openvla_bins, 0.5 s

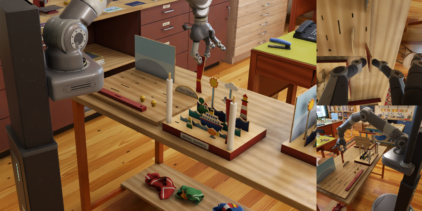R 202 -216 2078, 8 85 52, 68 -43 59, 13, tips 0 -20 176, 30 122 160, 0 17 178, -30 123 159. Base. Camera 917, 0 -90 -44

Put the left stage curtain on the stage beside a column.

128 128 128 128 128 128 0 128 135 127 128 128 128 128 121 127 128 127 129 128 128 128
